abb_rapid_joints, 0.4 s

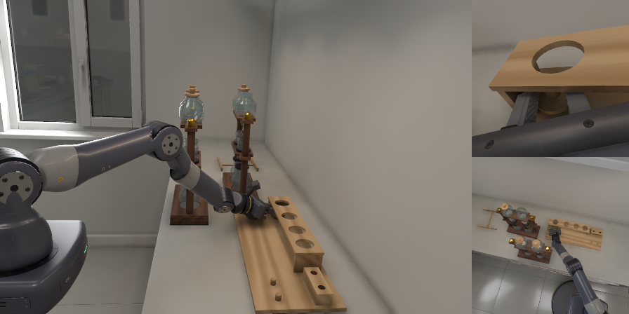R joints -39 89 40 -136 29 -35, 737 445 861, 91 30 -29, 31 -95 1, 32. Torso joints 574. Base. Camera 435 -723 1399, 12 95 -28, 99 -10 5
MoveAbsJ [-38.5,89.4,39.7,-135.6,28.6,-35.0], vmax, fine, tool0;
g_MoveTo 32.1;
Set_torso [573.6];
Set_base [0.0,0.0,0.0];

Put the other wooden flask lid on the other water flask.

MoveAbsJ [-38.5,89.5,39.7,-135.9,28.5,-34.4], vmax, fine, tool0;
g_MoveTo 15.0;
Set_base [0.1,-0.1,0.0];
